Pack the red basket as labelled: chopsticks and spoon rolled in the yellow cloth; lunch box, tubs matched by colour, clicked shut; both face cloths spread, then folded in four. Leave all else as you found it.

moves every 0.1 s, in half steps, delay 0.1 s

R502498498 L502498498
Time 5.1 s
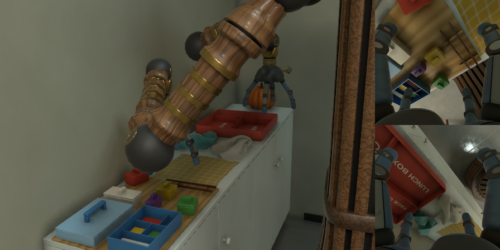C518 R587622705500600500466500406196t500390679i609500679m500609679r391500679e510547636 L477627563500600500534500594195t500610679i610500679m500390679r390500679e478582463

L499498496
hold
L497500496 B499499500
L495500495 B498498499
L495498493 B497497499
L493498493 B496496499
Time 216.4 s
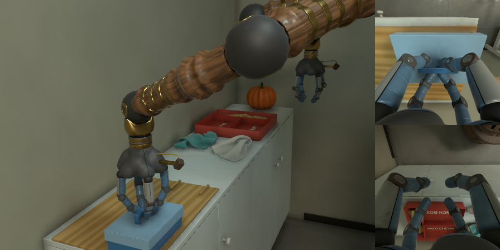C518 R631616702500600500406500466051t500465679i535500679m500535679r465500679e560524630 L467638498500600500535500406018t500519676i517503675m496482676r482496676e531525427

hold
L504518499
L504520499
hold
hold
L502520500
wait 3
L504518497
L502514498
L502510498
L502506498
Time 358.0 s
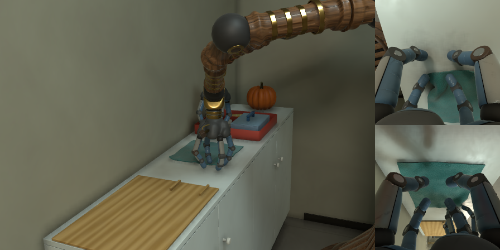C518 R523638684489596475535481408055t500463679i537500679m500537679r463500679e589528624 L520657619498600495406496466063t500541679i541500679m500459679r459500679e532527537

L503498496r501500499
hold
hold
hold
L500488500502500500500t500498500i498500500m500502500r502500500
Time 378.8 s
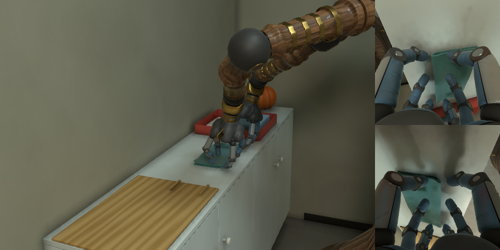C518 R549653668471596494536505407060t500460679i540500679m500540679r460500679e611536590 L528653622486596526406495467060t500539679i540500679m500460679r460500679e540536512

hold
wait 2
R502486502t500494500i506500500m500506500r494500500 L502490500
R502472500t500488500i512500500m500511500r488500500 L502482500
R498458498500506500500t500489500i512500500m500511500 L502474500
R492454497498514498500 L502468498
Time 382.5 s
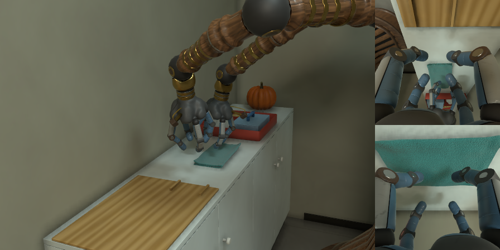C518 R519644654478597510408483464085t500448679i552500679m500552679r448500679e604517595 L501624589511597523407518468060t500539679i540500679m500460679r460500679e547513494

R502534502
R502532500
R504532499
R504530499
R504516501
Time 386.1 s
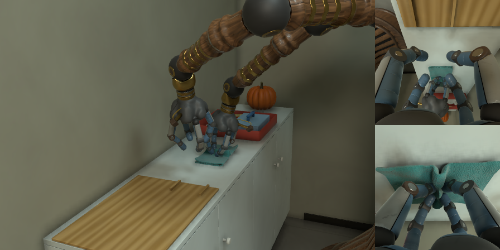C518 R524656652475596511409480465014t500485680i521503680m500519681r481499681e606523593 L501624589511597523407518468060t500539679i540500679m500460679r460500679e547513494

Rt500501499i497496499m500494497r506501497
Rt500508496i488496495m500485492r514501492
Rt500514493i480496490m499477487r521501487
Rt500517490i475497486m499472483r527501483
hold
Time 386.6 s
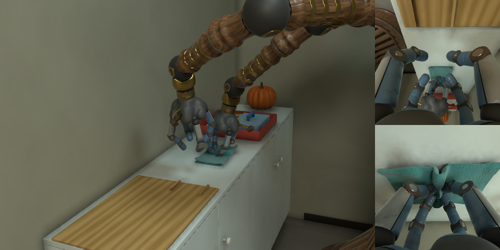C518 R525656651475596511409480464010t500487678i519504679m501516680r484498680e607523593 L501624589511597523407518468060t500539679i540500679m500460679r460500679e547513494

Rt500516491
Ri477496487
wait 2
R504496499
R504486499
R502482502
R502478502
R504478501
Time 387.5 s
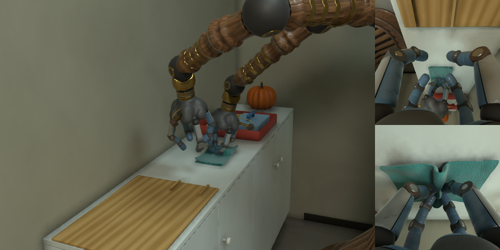C518 R525653651475596511409480464009t500487678i519504679m501516680r484498680e607521592 L501624589511597523407518468060t500539679i540500679m500460679r460500679e547513494

R504478501
R502478502
R502478500
R502486500
hold
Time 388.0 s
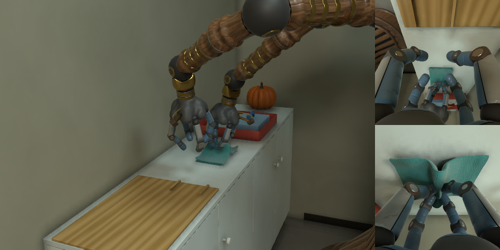C518 R525648651475596511409480464009t500487678i519504679m501516680r484498680e608517591 L501624589511597523407518468060t500539679i540500679m500460679r460500679e547513494

hold
R502492502
R502486502
R502480502
R504476501
R502470500
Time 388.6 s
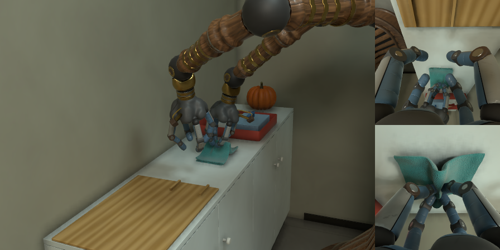C518 R525645651475596511409480465009t500487678i519504679m501516680r485498680e608514590 L501624589511597523407518468060t500539679i540500679m500460679r460500679e547513494

R502468500
R502468502
R502468502
R502470502
R502470502
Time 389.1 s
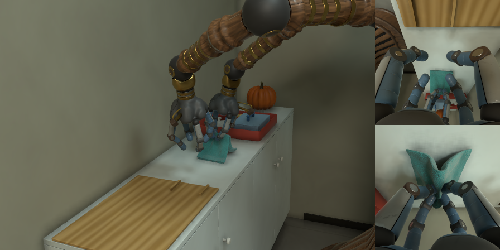C518 R525637651475596511409480464009t500487678i519504679m501516680r485498680e609509589 L501624589511597523407518468060t500539679i540500679m500460679r460500679e547513494

R503468504
R503468504500500498500
R503470504
R500468502
R500468502
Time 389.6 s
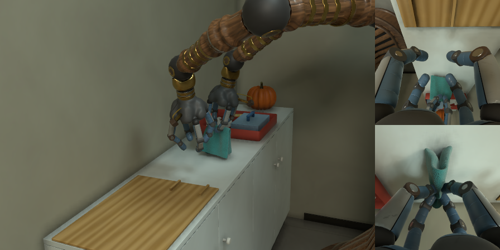C518 R525629652476596511408481464009t500487679i519504679m501516680r485498680e610503589 L501624589511597523407518468060t500539679i540500679m500460679r460500679e547513494

R503468504500500498500
R503470504
R501468504
R501468504500500498500
R501470504
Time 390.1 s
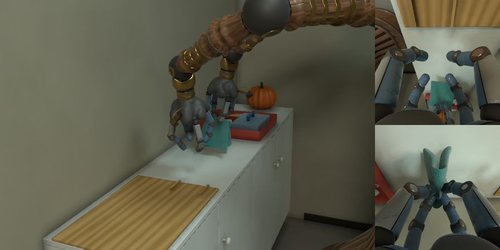C518 R524620653477597511408482464009t500487679i519504679m501516680r485498680e611498589 L501624589511597523407518468060t500539679i540500679m500460679r460500679e547513494

R501474504498500498500
R503476504
R503480504
R502488502
R502494500
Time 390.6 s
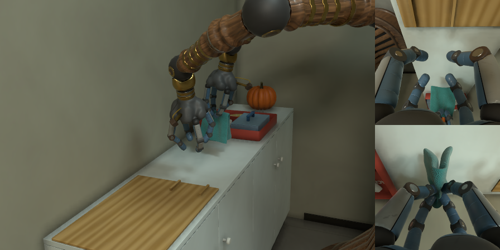C518 R524615653478597510408483465009t500487679i519504679m501516680r485498680e611495589 L501624589511597523407518468060t500539679i540500679m500460679r460500679e547513494

hold
hold
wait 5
R501498510
R498498518
R493500525498500500500
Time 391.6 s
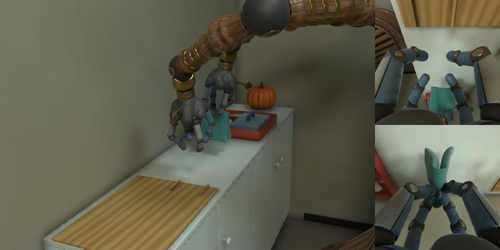C518 R524614654478597510408483465009t500487679i519504679m501516680r485498680e610495590 L501624589511597523407518468060t500539679i540500679m500460679r460500679e547513494

R492502531
R491502538498500502500
R489502538498500502500
R489502540
R489502538498500502500
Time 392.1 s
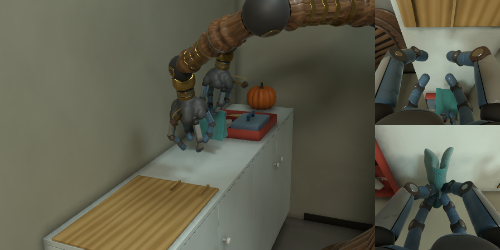C518 R520615663477597509408482465009t500487679i519504679m501516680r485498680e604496597 L501624589511597523407518468060t500539679i540500679m500460679r460500679e547513494

R489502540
R489502540498500502500
R489500540
R489500540496500501500
R489502538
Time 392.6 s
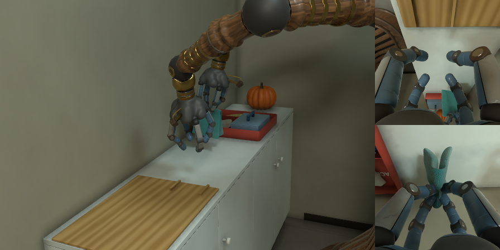C518 R516616673476597507408480465009t500487679i519504679m501516680r485498680e598497606 L501624589511597523407518468060t500539679i540500679m500460679r460500679e547513494

R489502540498500502500
R489502540498500502500
R489502540498500502500
R491502539498500502500
R495502539496500503500
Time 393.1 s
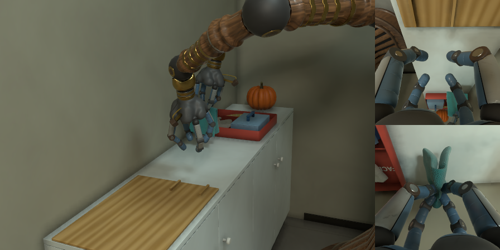C518 R512618684476597505409479466009t500487678i519504679m501516680r485498680e593499615 L501624589511597523407518468060t500539679i540500679m500460679r460500679e547513494

R499504540494500503500
R503506542494500503500
R507506541495500505500
R511508541493500505500
R513508539491500505500
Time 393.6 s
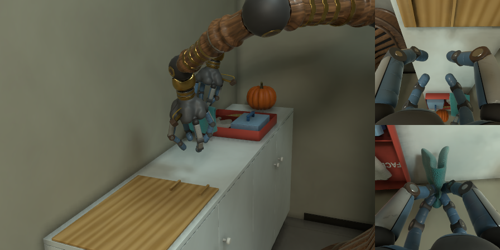C518 R512619695473596500409475467009t500487678i519504679m501516680r485498680e589499626 L501624589511597523407518468060t500539679i540500679m500460679r460500679e547513493

R515508538490500503500
R517508538490500503500
R517508540493500505500
R517510538491500505500
R519510538488500504500
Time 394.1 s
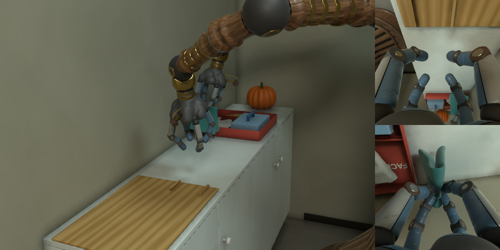C518 R516622705470595493410469469009t500488678i519504679m501516680r485499680e585499637 L501624589511597523407518468060t500539679i540500679m500460679r460500679e547513493

R519512540488500504500
R519512538488500504500
R519512536488498504500
R519512536489498506500
R519512536489500506500
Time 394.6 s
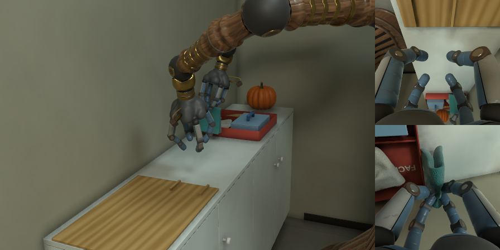C518 R520626715467593482411463472009t500488678i519503679m501516680r485499680e583501652 L501624589511597523407518468060t500539679i540500679m500460679r460500679e547513493

R519514538488500504500
R519514536490500503500
R519516536490500503500e496538543
R519516536488498504500e497550539
R519516534488498504500e499544540
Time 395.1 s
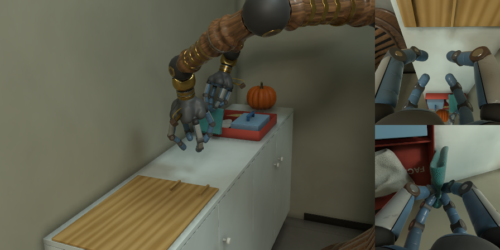C518 R524630724464589474413458476009t500488678i519503679m501516680r485499680e582508664 L501624589511597523407518468060t500539679i540500679m500460679r460500679e548513493

R516514532492500503500e500530544
R513512524492500503500
R513510519494500503500
R510506513496500503500
R505500507
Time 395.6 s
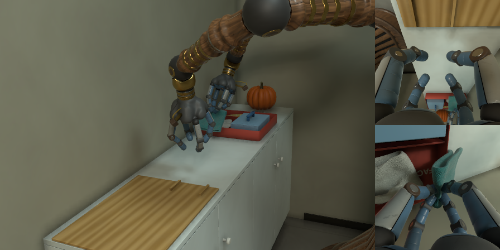C518 R527634730462587467414454479009t500488678i519503679m501516680r485499680e582513673 L501624589511597523407518468060t500539679i540500679m500460679r460500679e548513493

hold
hold
hold
R505500505
R505502507498500500500
R508506511
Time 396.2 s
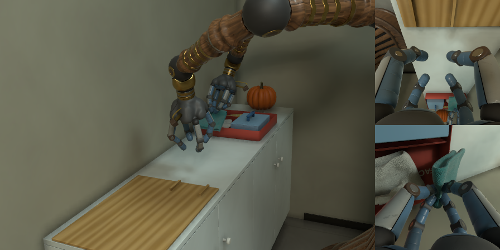C518 R528634731462586467414454479009t500488678i519503679m501516680r485499680e582513674 L501624589511597523407518468060t500539679i540500679m500460679r460500679e548513493

R510508513496498501500
R510508515
R510508517496500503500
R510508517496500503500
R510508517496500501500
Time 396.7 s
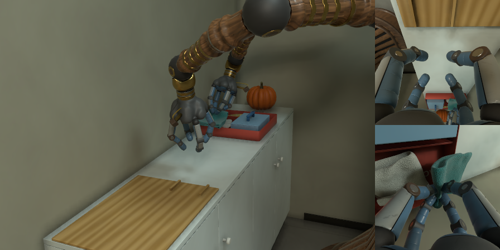C518 R530637735461585464414453480009t500488678i519503679m501516680r485499680e583516680 L501624589511597523407518468060t500539679i540500679m500460679r460500679e548513493

R508508517
R511508519498500500500
R510506517496498501500
R510506517
R511506519
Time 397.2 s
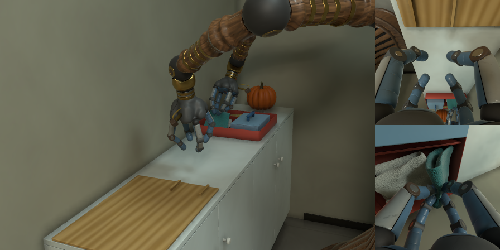C518 R532639740462584462414452480009t500488678i519503679m501516680r485499679e584519686 L501624589511597523407518468060t500539679i540500679m500460679r460500679e548513493

R510504517500500500500
R508502515
R508502513
R508502511
R507502507
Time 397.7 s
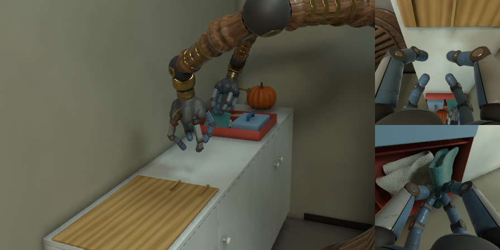C518 R533641744462584462414452480009t500488678i519503679m501516680r485499679e585521689 L501624589511597523407518468060t500539679i540500679m500460679r460500679e548513493

R504500503
hold
hold
R504498501496498501500
R504500503494498501500
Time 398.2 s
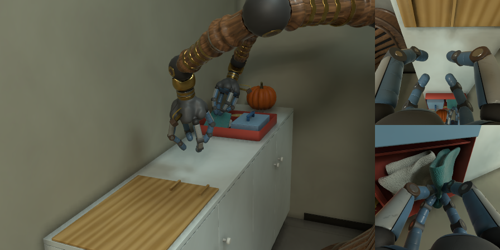C518 R534641744462584461414452480009t500488678i519503679m501516680r485499679e585521690 L501624589511597523407518468060t500539679i540500679m500460679r460500679e548513493

R505502505492500503500e507522523
R505500505489500506500r524501485e509528525
R505500505487500506500e512530527
R503502504487500508500
R504502503487500508500e513530537
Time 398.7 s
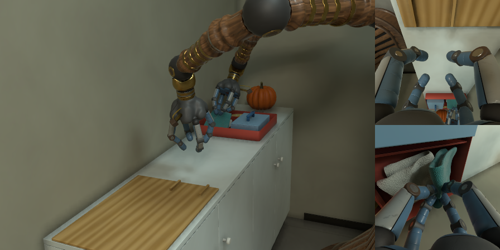C518 R534642745459578453416447485009t500488678i520503680m501516680r485499679e587526696 L501624589511597523407518468060t500539679i540500679m500460679r460500679e548513493

R505500505487500508500
R505502505487500506500e516530532
R507502505485500506500
R507502505485500508500e519540534
R505502507487500508500
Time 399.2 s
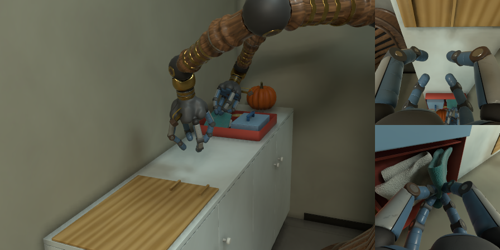C518 R535642746455569443420441492008t500488678i520503680m502516680r485499679e591533704 L501624589511597523407518468060t500539679i540500679m500460679r460500679e548513493

R504502503487500506500
R505500505487500506500
R505502505489500508500
R504500503489500506500
R504498501491500505500
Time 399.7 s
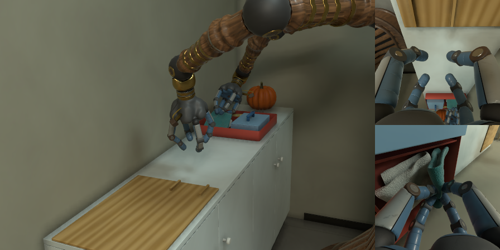C518 R535642747452560436423437499008t500488678i520503680m502516680r485499679e595538711 L501624589511597523407518468060t500539679i540500679m500460679r460500679e548513493

R504500503
R502500502498500502500
hold
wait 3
Rt500505495i485497490m498484489r513501490
R504498499500500500500t500485500i506497497m498507497r491501498
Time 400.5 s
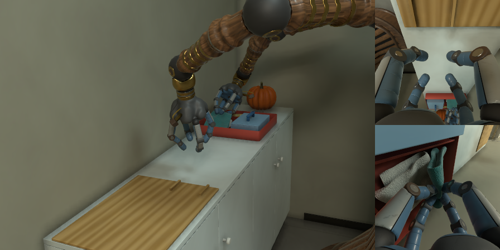C518 R535642747451558435424435500008t500488678i520503680m502516680r485499679e596539713 L501624589511597523407518468060t500539679i540500679m500460679r460500679e548513493

R504498499502500498500t500473501i521497499m498525499r474501500
Rt500475501i524498500m498529500r471502501
R502496502502500500500t500479501i520499501m499523501r476501501
Rt500491500i509500500m500510500r490500500
R502496500502500500500i502500500m500502500
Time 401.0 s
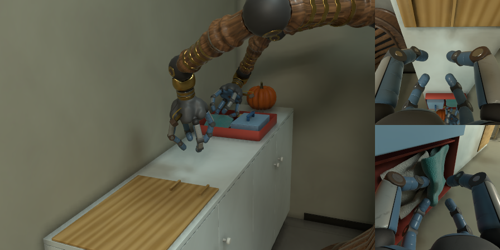C518 R535642747451559436423436499067t500457678i544500679m500544679r456500678e595538712 L501624589511597523407518468060t500539679i540500679m500460679r460500679e548513493

hold
R502496500502500500500t500504499i495500499m500494499r505500499
R504498501t500509497i487500496m500486496r513500496
R504498501502500500500t500514495i480500492m500479492r521500492
R504498501502500498500t500496502i504500502m500505502r496500502
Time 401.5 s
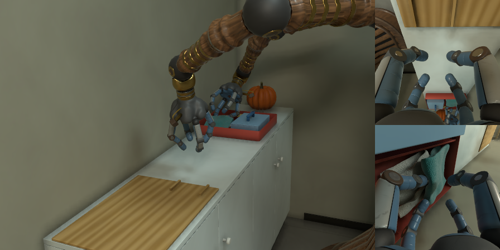C518 R535642747452561437423437498054t500462676i536500676m500535676r464500676e595537711 L501624589511597523407518468060t500539679i540500679m500460679r460500679e548513493

R502496500502500498500m500512504
R502496500502500500500i513500505
R502498502502500500500
R502498502502500500500
R504498501502500500500
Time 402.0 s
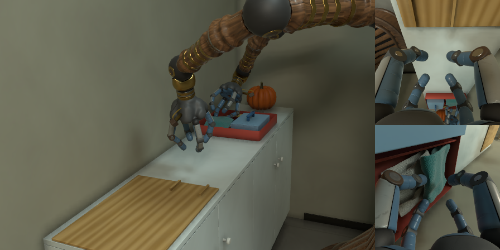C518 R535642747452562438422438497067t500456679i543500679m500543679r457500679e594536710 L501624589511597523407518468060t500539679i540500679m500460679r460500679e548513493

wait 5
R502498500
hold
hold
hold
R505496505502500500500
R508492511506500497500
